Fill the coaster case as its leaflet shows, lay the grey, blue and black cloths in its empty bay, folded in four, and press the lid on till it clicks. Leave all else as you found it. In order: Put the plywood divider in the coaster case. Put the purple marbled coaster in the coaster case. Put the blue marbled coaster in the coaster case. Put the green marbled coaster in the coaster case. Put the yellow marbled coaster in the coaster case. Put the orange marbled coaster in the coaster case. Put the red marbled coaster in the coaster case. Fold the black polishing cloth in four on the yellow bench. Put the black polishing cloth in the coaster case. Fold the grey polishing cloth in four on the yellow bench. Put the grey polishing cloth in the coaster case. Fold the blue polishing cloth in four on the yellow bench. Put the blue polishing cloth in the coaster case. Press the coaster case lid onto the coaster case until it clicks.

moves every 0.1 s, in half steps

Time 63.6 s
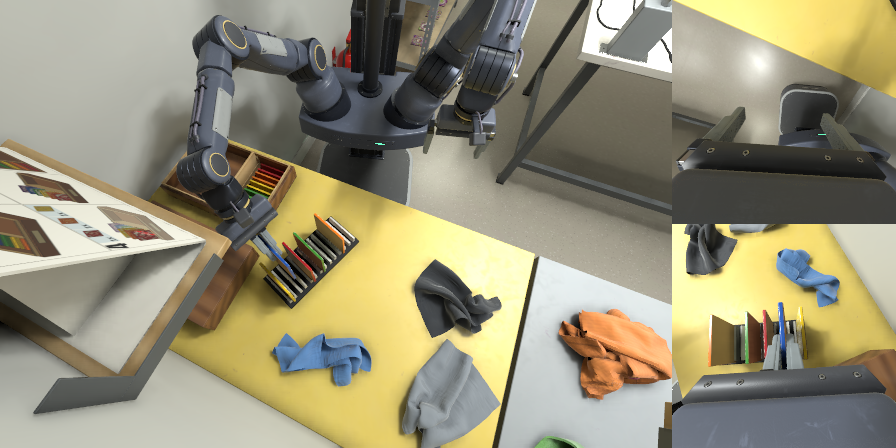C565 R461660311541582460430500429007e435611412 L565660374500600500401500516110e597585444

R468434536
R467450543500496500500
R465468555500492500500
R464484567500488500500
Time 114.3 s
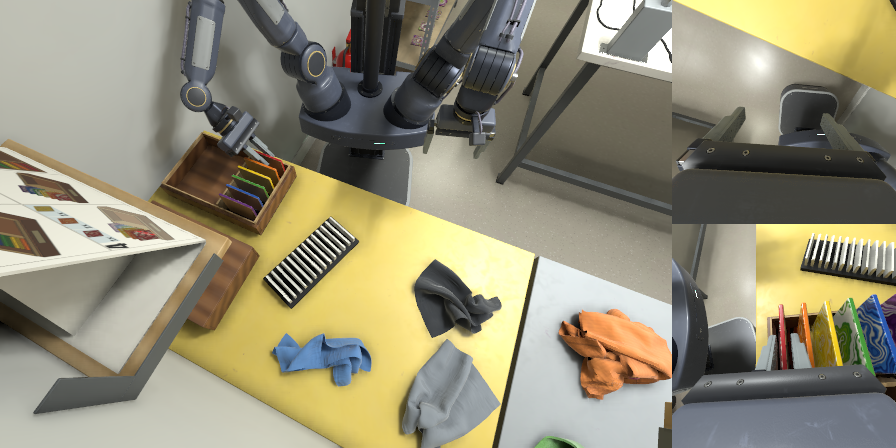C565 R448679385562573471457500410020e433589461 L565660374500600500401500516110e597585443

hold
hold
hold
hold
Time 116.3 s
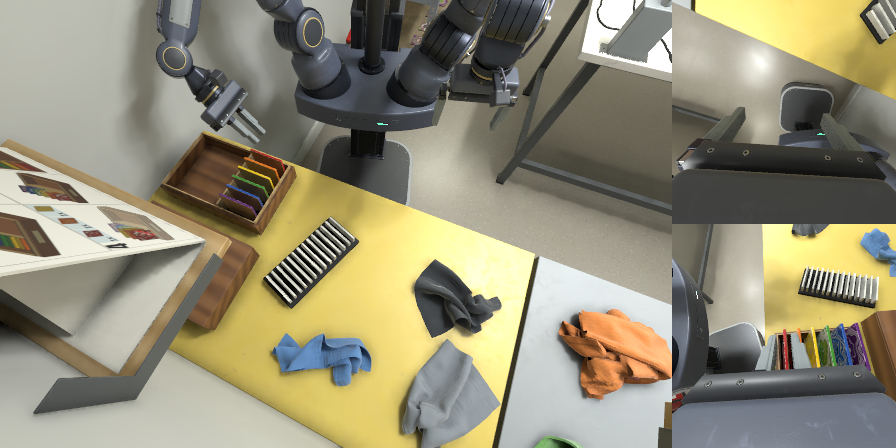C565 R448654385561573471457500410020e433564461 L565635374500600500401500516110e597560443

hold
L501498501
hold
hold
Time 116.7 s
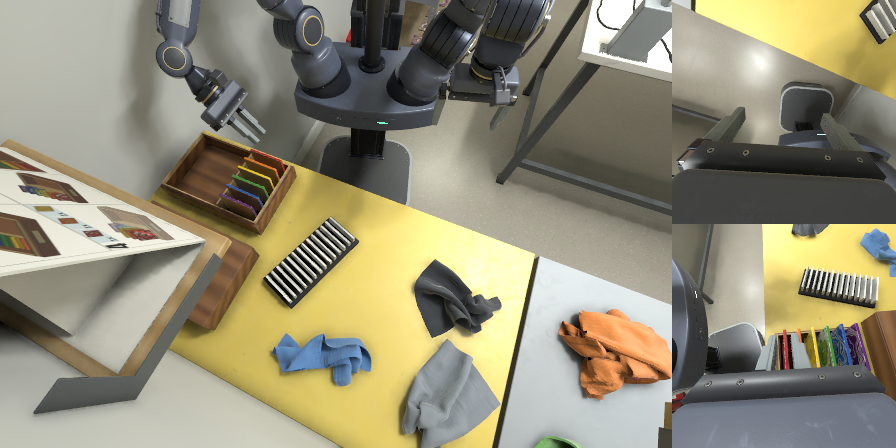C565 R448654385562573471457500410020e433564461 L565635374500600500401500516110e597560443

B501502499
B503508496
B507517492
B511527488
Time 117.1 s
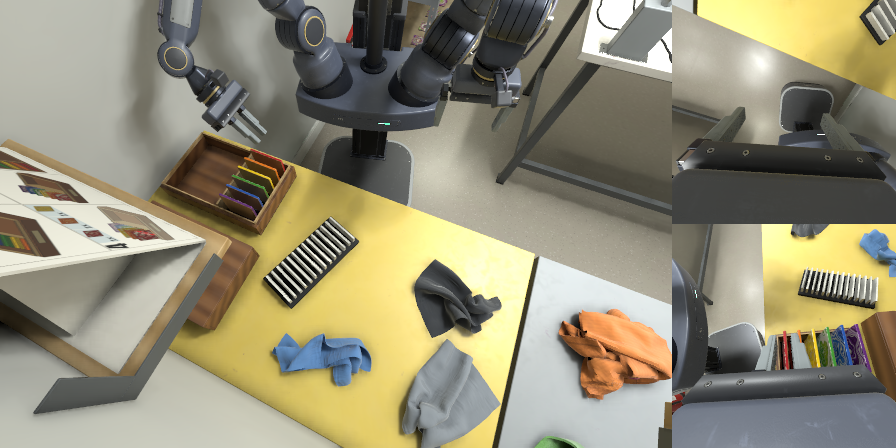C565 R449654385561573470456500410020e436564460 L566634372500600500401500517110e599560441

B515536484
B519545480
B522551476
B525556474
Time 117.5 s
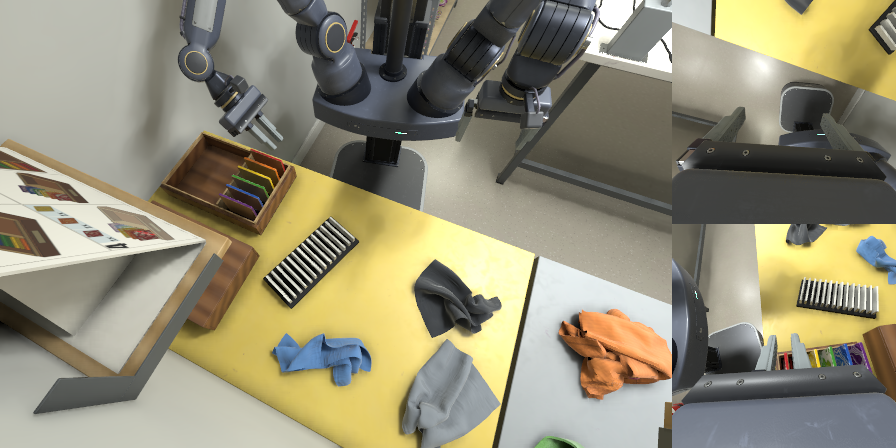C565 R459654379560573467452500412020e451564455 L575635361500600500402500521110e613560426

B527561472
B527563471
B529566469
B529566469
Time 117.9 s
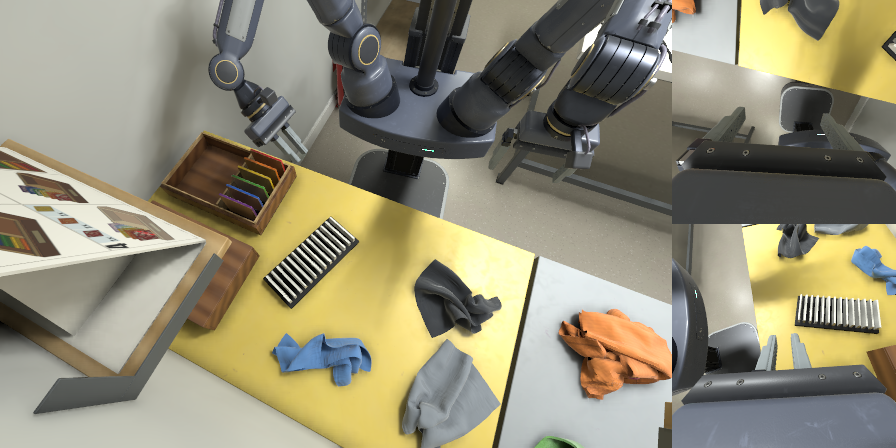C565 R474654370557573462445500417020e473564445 L589635342500600500404500529110e632560403

B528565470
B526560472
B524556474
B522549477
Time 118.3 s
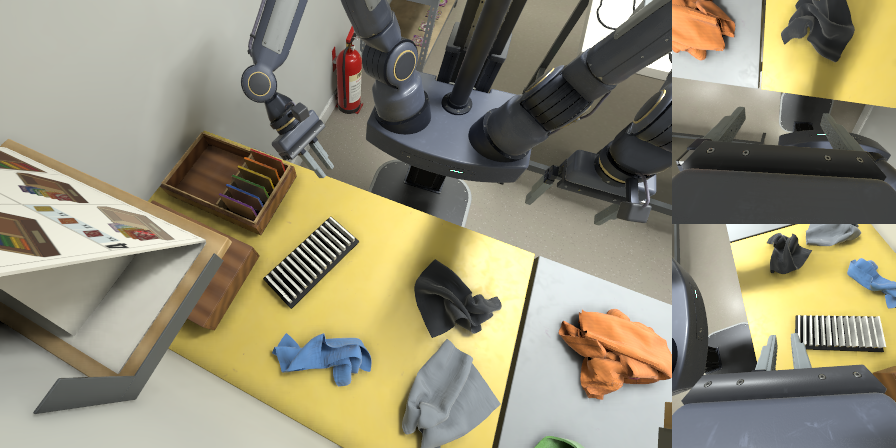C565 R491654357553573457437500422020e494564434 L603635319500600500408500538110e649560379

B519544480
B515536483
B510526488
B507516492
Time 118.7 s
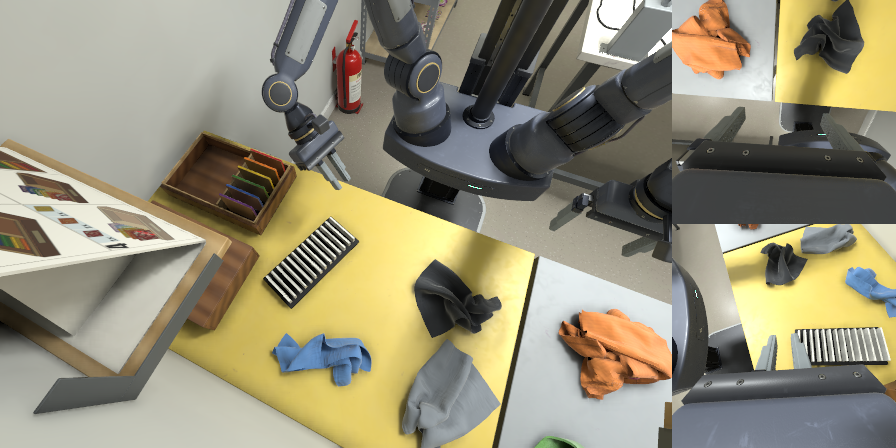C565 R500654349551573455433500425020e506564427 L609635306500600500410500543110e659560364

hold
hold
hold
hold
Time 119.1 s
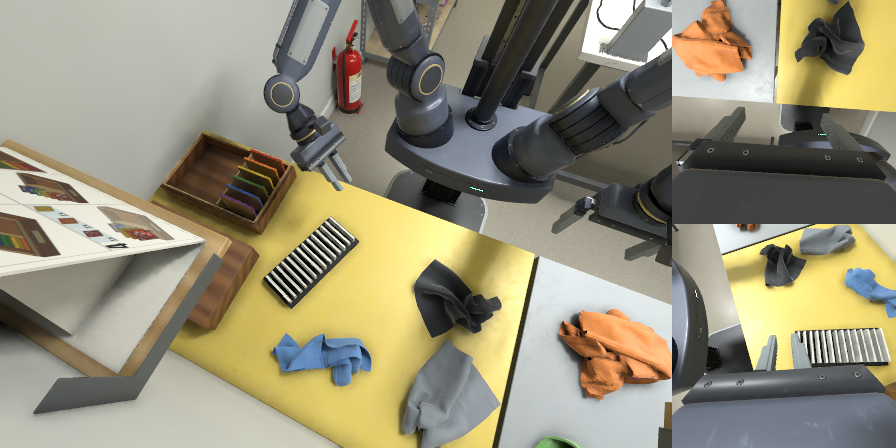C565 R500654349551573454433500426020e508564426 L609634305500600500410500543110e659560362

L503500500
hold
hold
hold
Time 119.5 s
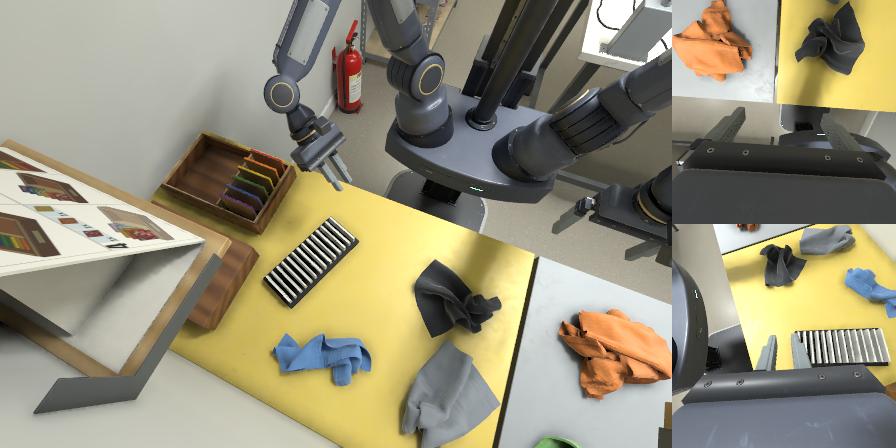C565 R500654349551573454433500426020e508564425 L609635305500600500410500543110e659560362

R511502496503500503500 L499506499500506500500
R522508490504502504503 L496514496500514500492
R532514482506502508500 L491524495500524500500
R541518478509502511504 L490530494500530500487
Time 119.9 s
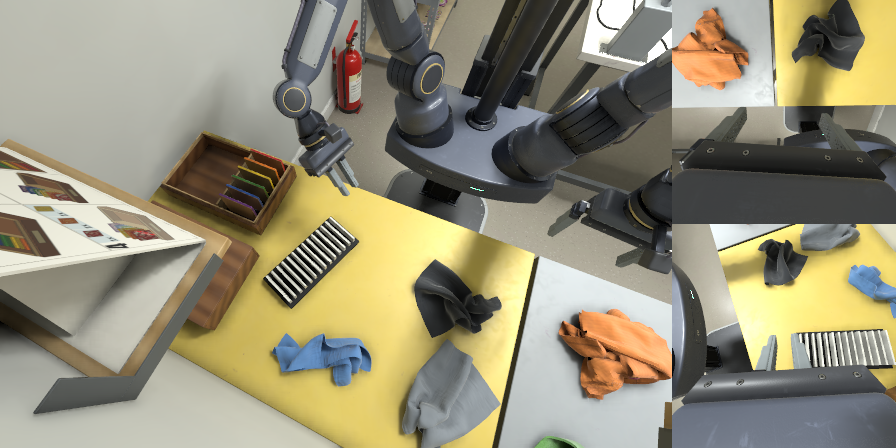C565 R504657346547577457432500426020e508564425 L607638303500600500416500554099e658559361

R545520476511502512500 L488534492500532500500
R547520474512504511505 L488534492500534500495
R547520474512504511500 L488534492499534501500
R547518474511502512500 L490534491499534501495
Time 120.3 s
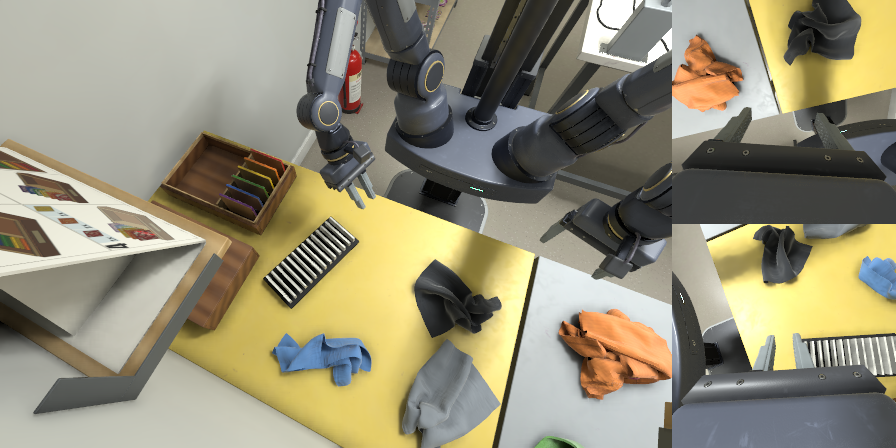C565 R514661341540584463431501428025e508563422 L605646301500600500431500572087e654559357

R547520477511502512500 L488534489500534500500
R545520476512502511503 L487534491500534500495
R544520475512504511500 L487532491500532500500
R547518474511504512500 L488534492500534500495
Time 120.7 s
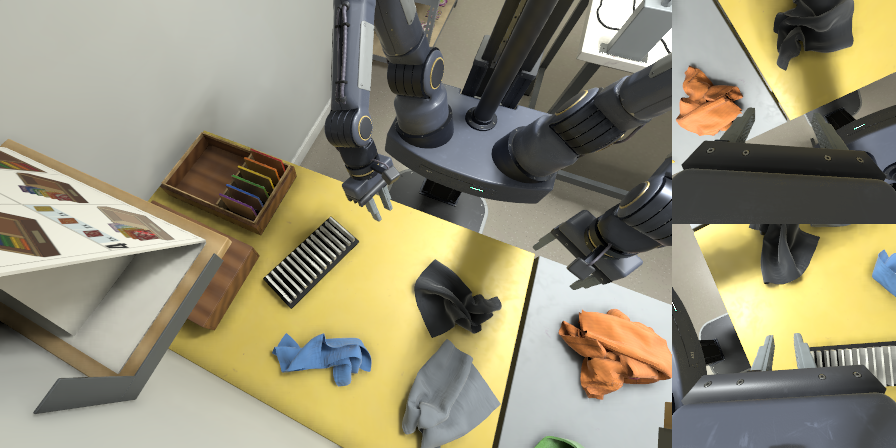C565 R523666335532590469429501429028e508564415 L602653299500600500450500587077e650560352

R545518476511502512500 L487534491499534501500
R545520476512502511503 L488534492499534501495
R544520477512504511500 L488532492500532500500
R545520476511504512500 L487534491500532500495
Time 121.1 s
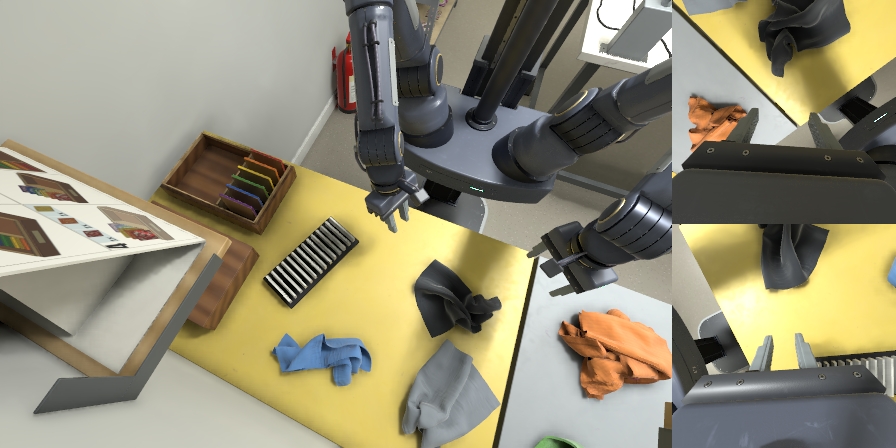C565 R531669331525594476428501431031e510564405 L600659297500600500470500595072e646561347

R545518476511502512500 L487534491499532501500
R545518476512502511500 L487534491499534501495
R545518476512504511500 L487534491499534499500
R545520476512504511504 L487532491499534499495
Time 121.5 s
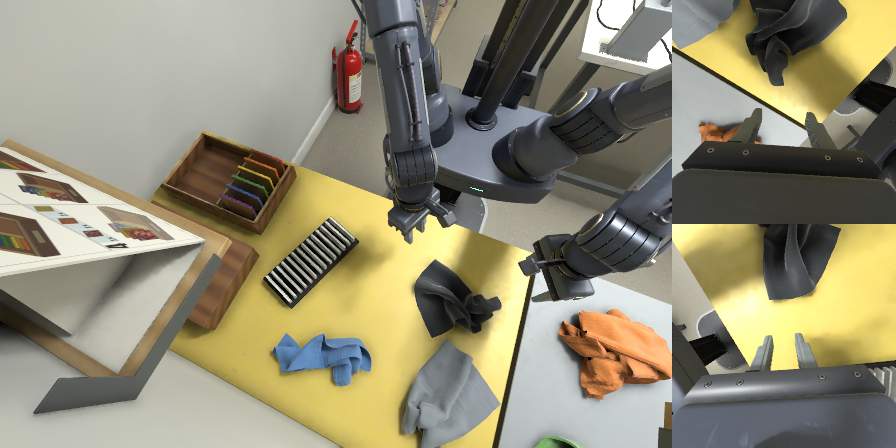C565 R541673325517597483427501432031e516565393 L597667295500600500493500600062e642563341

R545520476511502512500 L487532491500534500500
R544518477509502511505 L488532492500532500495
R545518476511502512500 L487534491500534500500
R544518477512504511500 L487534491499534501495
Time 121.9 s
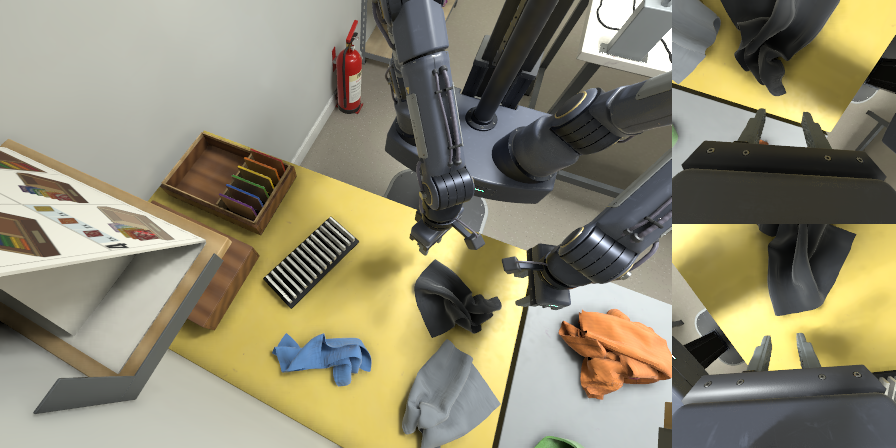C565 R550678320509599491425500433036e526568381 L594674293500600500518500598052e638566335

R545518476512504511500 L487534491499532501500
R544516477510502509500 L488532492500532500497
R536514481508502509500 L488526495500528500500
R525510487505502507503 L493518496500520500500
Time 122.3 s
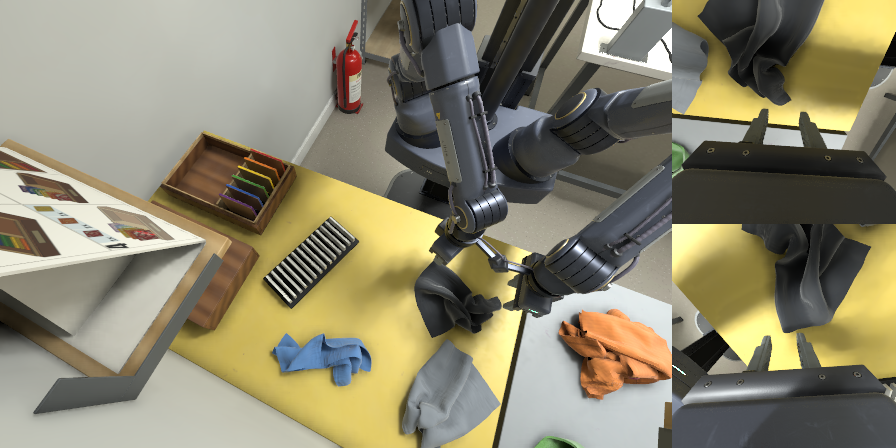C565 R559681315501600499424500435036e535572371 L591681291500600500539500592044e635570329

R514504493 L496508499
R506500500501500501500
hold
hold
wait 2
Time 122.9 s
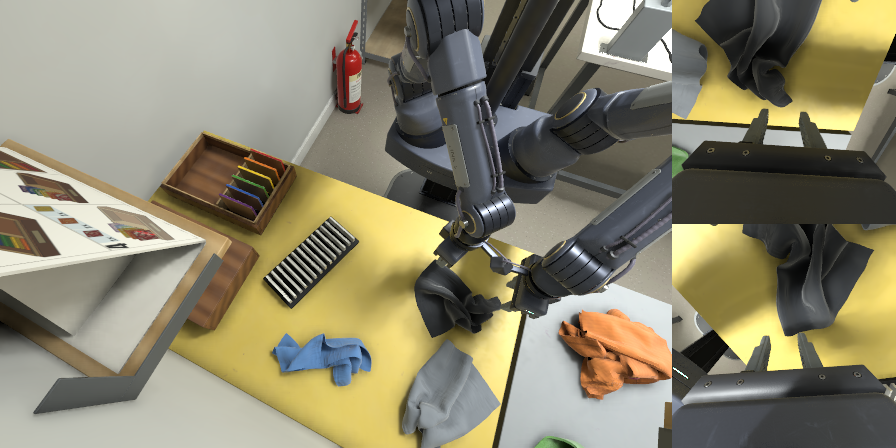C565 R560682314499600500424500435039e537573369 L591682290500600500543500590044e635571328

hold
R499500501 L499498504
hold
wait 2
R500506503 L500506503
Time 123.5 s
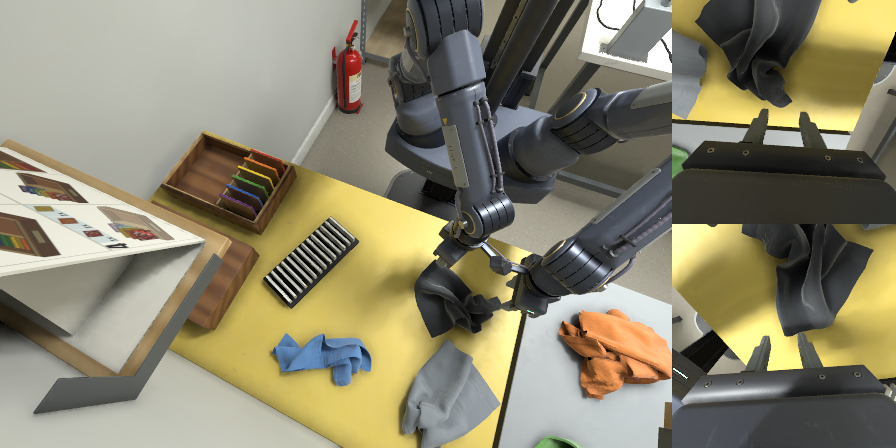C565 R560682314499600500424500435039e537573369 L591682290500600500543500590044e635571328

R499516504 L500516503
R499528504 L500526503
R499534501 L502532504
R501536501499500499500 L502538504500502500500
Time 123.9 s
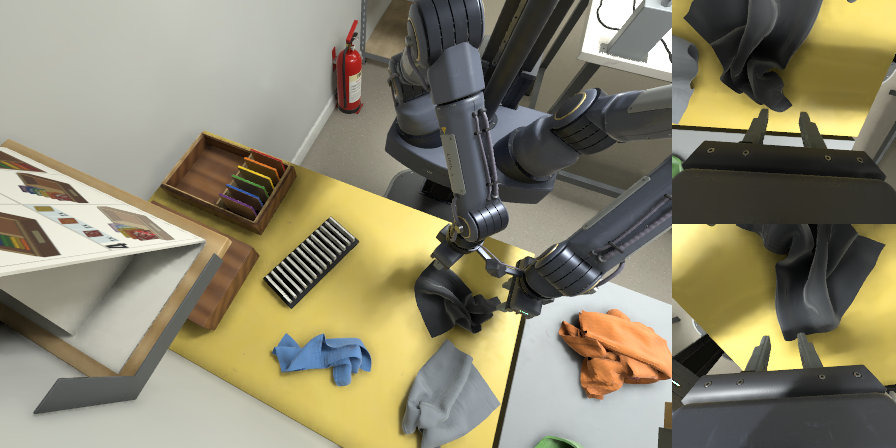C565 R560688314500600500424500436039e538575367 L591688291500600500543500590044e633572326

R501538501 L503540503
R500536503 L500538503
R499536504 L500536503
R500530503 L500530503
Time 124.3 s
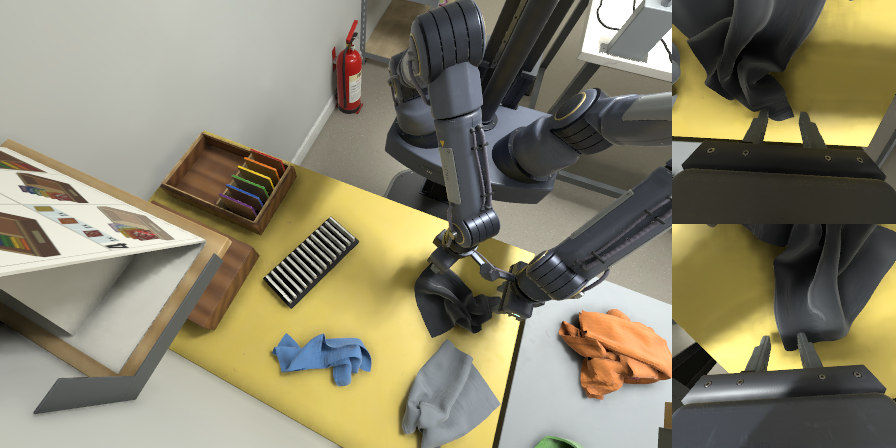C565 R560696314500600500424500435039e539578363 L591696291500600500544500590044e630576322

R500522503 L500522503
R499510501 L500510503
hold
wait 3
R500500503 L500500503
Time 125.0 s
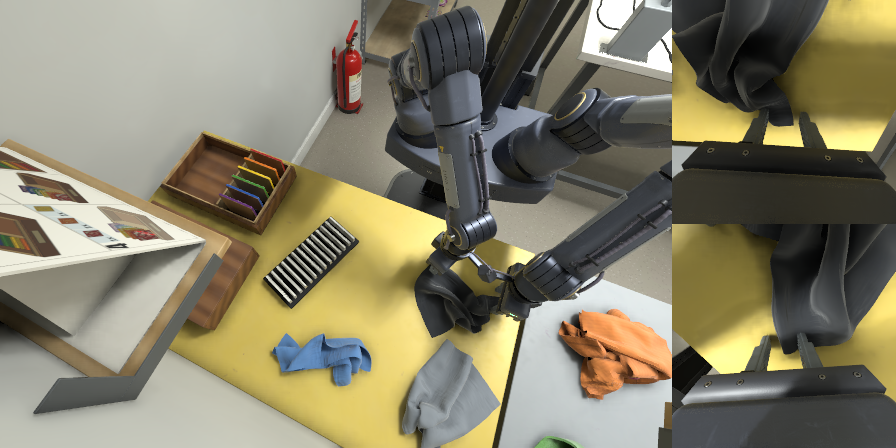C565 R560698314500600500424500435039e539580361 L591698291500600500544500590044e629577321

R500502503 L500502503
R500504503
hold
R499502501 L500502503
